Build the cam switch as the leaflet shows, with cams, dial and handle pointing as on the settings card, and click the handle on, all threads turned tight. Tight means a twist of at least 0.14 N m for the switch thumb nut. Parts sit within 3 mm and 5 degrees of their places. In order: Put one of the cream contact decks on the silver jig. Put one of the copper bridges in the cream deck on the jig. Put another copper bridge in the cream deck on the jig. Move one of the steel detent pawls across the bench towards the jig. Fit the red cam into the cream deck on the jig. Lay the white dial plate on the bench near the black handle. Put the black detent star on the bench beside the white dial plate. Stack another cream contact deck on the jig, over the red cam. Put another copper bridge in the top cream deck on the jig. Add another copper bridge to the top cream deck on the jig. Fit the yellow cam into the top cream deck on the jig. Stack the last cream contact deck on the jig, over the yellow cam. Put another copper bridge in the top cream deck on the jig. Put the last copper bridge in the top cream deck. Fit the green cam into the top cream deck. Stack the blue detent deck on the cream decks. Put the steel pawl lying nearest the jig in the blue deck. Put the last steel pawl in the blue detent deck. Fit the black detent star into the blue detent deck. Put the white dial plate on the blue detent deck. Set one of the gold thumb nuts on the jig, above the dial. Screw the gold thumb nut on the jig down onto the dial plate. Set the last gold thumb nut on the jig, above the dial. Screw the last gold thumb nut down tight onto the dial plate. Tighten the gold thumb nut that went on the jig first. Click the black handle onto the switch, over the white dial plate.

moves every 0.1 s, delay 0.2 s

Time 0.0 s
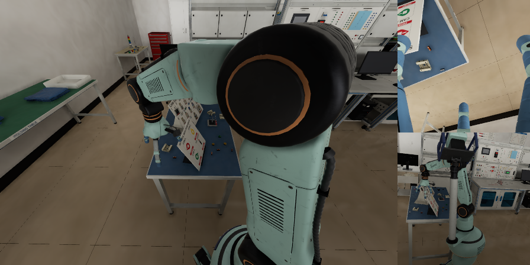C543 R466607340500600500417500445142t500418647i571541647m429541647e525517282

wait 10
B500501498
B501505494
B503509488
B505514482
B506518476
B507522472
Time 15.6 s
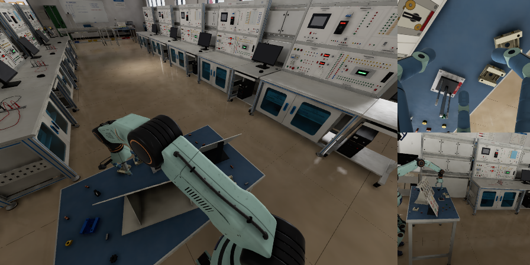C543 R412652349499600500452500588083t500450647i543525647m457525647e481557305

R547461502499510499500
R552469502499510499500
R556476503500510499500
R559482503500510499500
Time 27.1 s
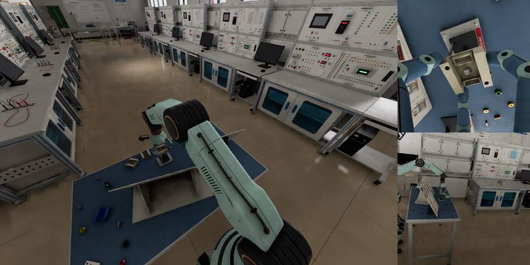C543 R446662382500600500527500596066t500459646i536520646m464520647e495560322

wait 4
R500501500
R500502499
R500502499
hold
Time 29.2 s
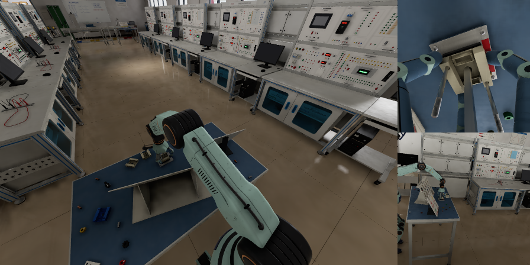C543 R446683382500600500527500596066t500459646i536520646m464520646e491571326

Rt500498500i502501500m498501500
Rt500496500i504502500m496502500
Rt500493500i506504500m494504500
Rt500494500i505503500m495503500
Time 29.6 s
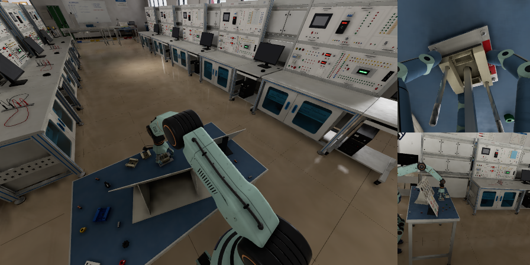C543 R446683382500600500527500596069t500457647i537520647m463521647e491571326

Rt500497500m497502500
Ri501501500
hold
hold
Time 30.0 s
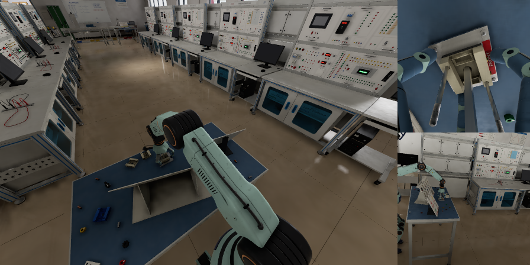C543 R446683382500600501527500596081t500452647i542524647m458524647e491571326

R500486500
R500472500
R500462500
R501459499
R500457499
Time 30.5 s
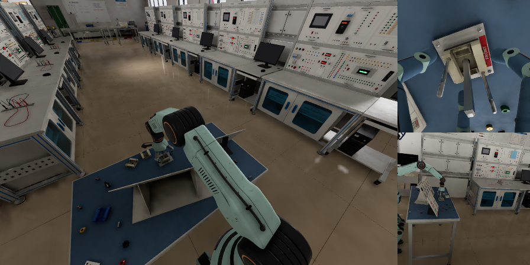C543 R446673382500600501527499596081t500452647i542524647m458524647e493565324

R502458501t500506500i495497500m505497500
R512461508499497500500t500512500i489494500m511494500
R525470516499495500500t500512500
R538482525500492499500t500512500i489494500m511494500
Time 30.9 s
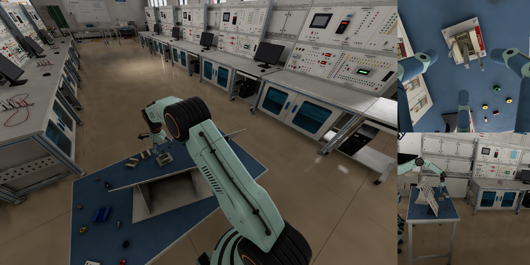C543 R448655383500600500525500597072t500457647i538522647m462522647e497555321

R547494530500489499500t500512500i489494500m511494500
R551499532500488500500t500512500i489494500m511494500
R551500532500487500500t500511500i489494500m511494500
R551500532500486499500t500504499i496498499m504498499
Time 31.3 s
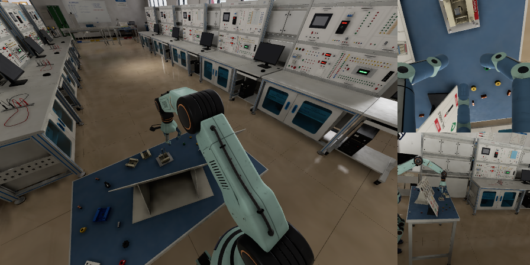C543 R467650395499600500511500599042t500472647i526514647m475515647e507553325

R551501532500486499500t500504500i496498500m504498500
R551501533500485499500t500503499i496498499m503498499
R550502532500485500500t500504499i496497499m504497499
R550507531500486500500t500501499i498499499m502499499
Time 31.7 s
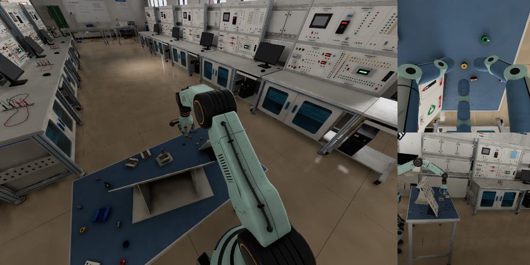C543 R490650410500600500488500599028t500479646i519511646m481511646e517556333

R549513531501486499500t500499501i500500501m500500501
R546523529501486499500i501501501m499501501
R541533526501487500500t500499501
R530543519500489500500
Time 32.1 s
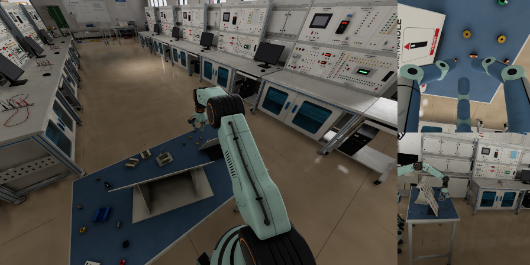C543 R514658424500600500465500594026t500479647i518510647m482510647e527567342

R520549513500490499500
R509543507501493499500
R502531502501497500500
R500516500501499500500
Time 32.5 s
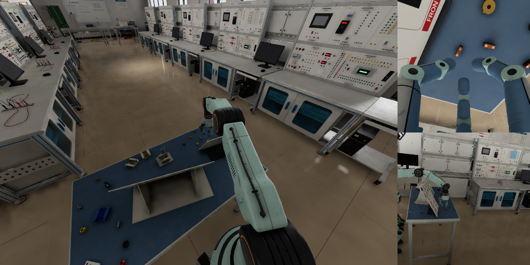C543 R521675429500600499454501589026t500479647i518510647m482510647e531582348

hold
hold
hold
R501506497
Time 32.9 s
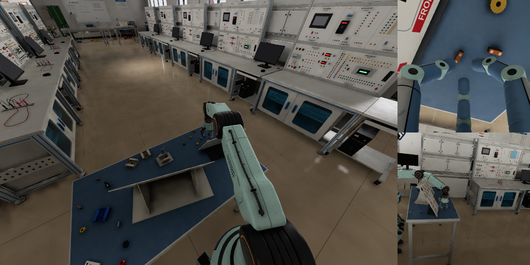C543 R521679429500600500453500588026t500479647i518510647m482510647e531584349

R501513495500501500500
R501515496
R500514499
R500511500
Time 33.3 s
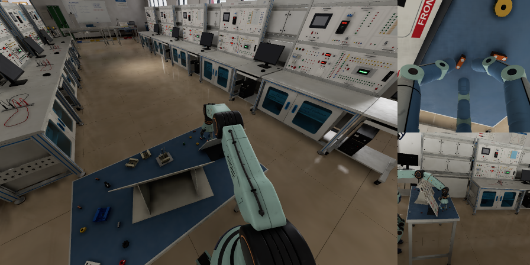C543 R522684428500600500454500589026t500479647i518510647m482510647e531585349

R500507500
hold
hold
Rt500505500i496497500m504497500
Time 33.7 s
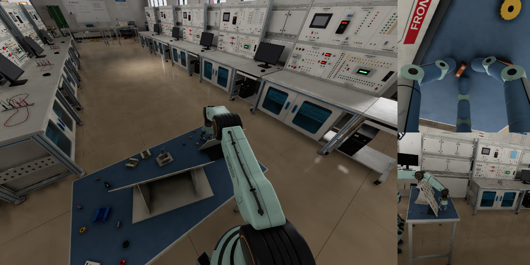C543 R522687428500600500454500589026t500479647i518510647m482510647e531587349

hold
Rt500505500i496497500m504497500
Rt500505500i495498500m505498500
Rt500505500i495498500m505498500
Rt500505500i495498500m505498500
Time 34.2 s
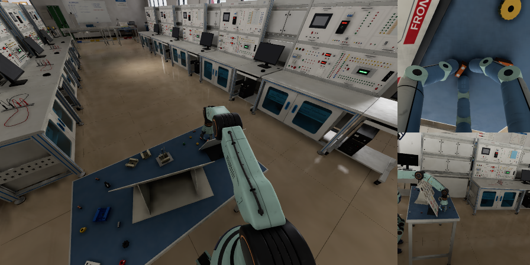C543 R522687428500600500454500589015t500485647i514508647m486508647e531587349

Rt500500499i499499500m505497500
Rt500503498i496497498m503497498
Rt500504498i495496497m503497497
Rt500506498m502498498
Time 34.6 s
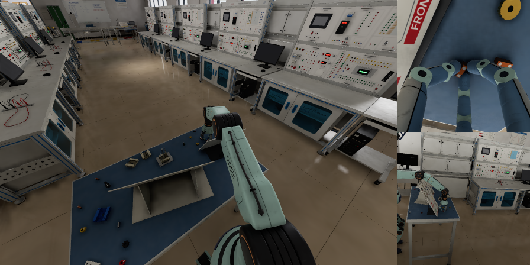C543 R522686428500600500454500589010t500486647i511507647m491506647e531587349

Ri497497498m501498499
Ri499497499
Ri497497498m503497498
R500498500
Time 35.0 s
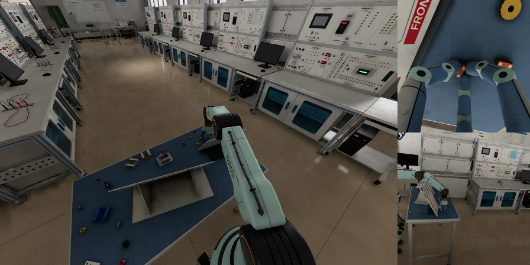C543 R522687428500600500454500589007t500487647i509506646m491506646e531587349

R500484500500498500500
R497468499500494500500
R488455492500486500500
R476451485500477500500
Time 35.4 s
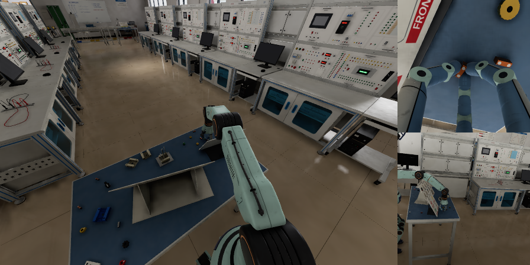C543 R521679427500600500450500587007t500487647i508506646m492506646e531582348

R462456478500469500500
R453468472499465500500
R448480469499464499500
R445486468499462499500
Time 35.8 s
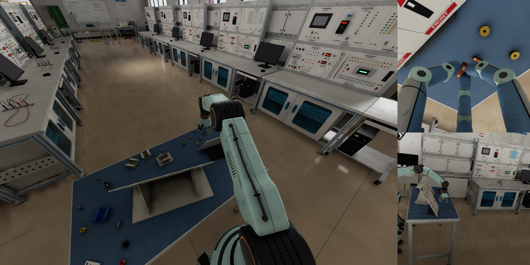C543 R509663420500600501423499564007t500487647i508506646m492506646e524565340

R445492468499461500500
R444495467499460500500
R444498467500462500500
R444499467500464500500i499496499m501497499
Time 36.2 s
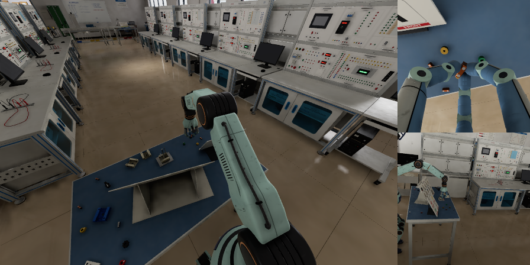C543 R485657406500600500401500510007t500487647i508506646m492506646e512557332

R443500467499467500500
R447501469499472500500
R460502476500480501500i498497498m502497498
R473502484500487501500
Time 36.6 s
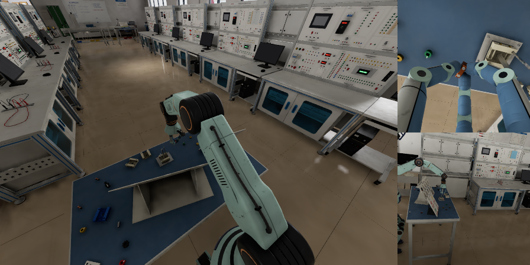C543 R458657390501600500411501454007t500487647i508506646m492506646e501557325

R486501492
hold
hold
hold
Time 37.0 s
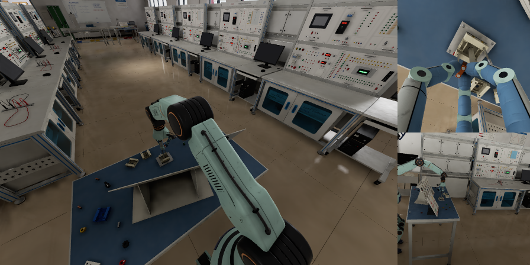C543 R450658386500600500417500444007t500487647i508506645m492506645e497558323

R500502500
R499506500500501500500
R499514500
R499523500
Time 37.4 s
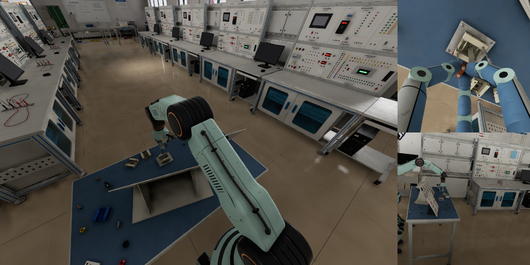C543 R450659386500600500416500445007t500487647i508506645m492506645e497558323

R500531500
R500535501
R500534500
R500527500
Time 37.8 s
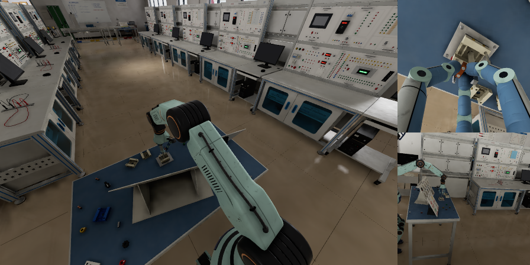C543 R450669386500600500416500445007t500487647i508506645m492506645e495565326

R500517500
R500508500t500504499i499498500m501498500
Rt500501500i500499500m500499500
Rt500499500i501501500m499501500
